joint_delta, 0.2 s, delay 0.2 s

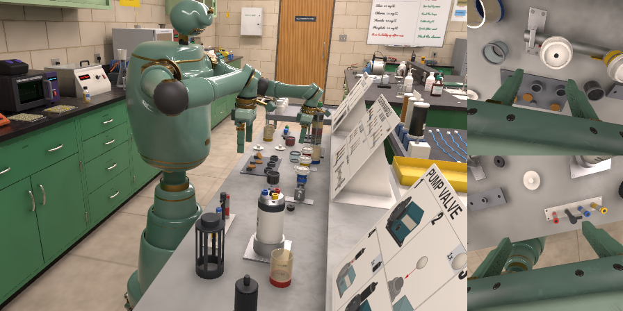R joints 93 64 -83 130 131 -116 104, 360 -258 277, 0 1 -100, 0 -100 -1, 110. L joints 68 37 -64 80 116 -126 80, 514 264 161, -13 2 -99, -3 -100 -2, 67. Torso joints 383. Base. Camera 602 -1400 645, -22 92 -33, 97 25 3

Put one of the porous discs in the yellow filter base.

L461583451571624434525493 B500500500
